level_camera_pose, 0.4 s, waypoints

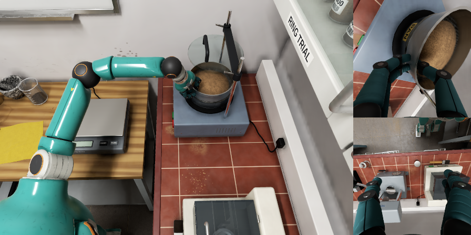R -74 529 -191, 0 100 0, -2 0 100, 126, tips 0 -75 146, 12 74 147, -12 74 147. L 68 769 645, 38 88 29, 70 -48 52, 1, tips 0 9 144, 12 -9 145, -12 -9 145. Camera 998, -1 84 55, 100 1 0
R482632202500600500498500600126t500500500i500500500m500500500 L517692411538588529570452552001t500500500i500500500m500500500

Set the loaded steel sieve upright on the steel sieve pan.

R481632202 L517693411538588530570452552005t500503500i500498500m500498500
